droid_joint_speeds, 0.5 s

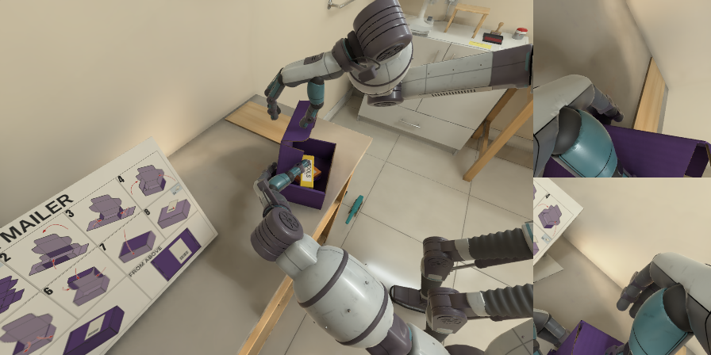R joints 87 19 -47 116 23 -110 55, 732 12 1056, 15 0 -99, 99 -3 15, 53, tips 21 22 153, 30 94 155, 6 95 155. L joints 53 27 -18 96 90 -69 65, 718 40 908, -31 -95 1, -75 25 61, 99, tips 21 -2 156, 30 -119 157, 6 -124 155. Torso joints 417. Base. Camera 640 544 1416, 18 -65 -74, -96 -29 2

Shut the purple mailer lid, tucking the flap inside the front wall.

[-0.07, -0.02, 0.02, -0.07, 0.09, -0.02, -0.02, 0.58, 0.000, 0.005, 0.000, 0.000, -0.004, 0.000, 0.000, -0.004, 0.000, 0.00, 0.00, 0.00, 0.00, 0.00, 0.00, 0.00, 0.17, -0.002, 0.022, -0.003, 0.000, -0.010, -0.001, 0.000, 0.002, 0.000, 0.000, 0.000, 0.000, 0.000]
